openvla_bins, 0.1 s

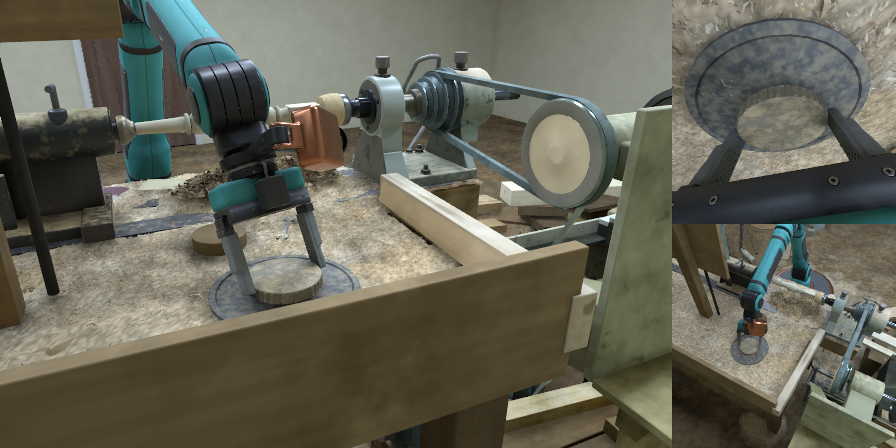R -65 59 643, 30 95 2, 78 -25 57, 93. Camera 326, -2 -92 -38

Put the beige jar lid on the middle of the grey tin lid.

128 129 128 128 128 128 193
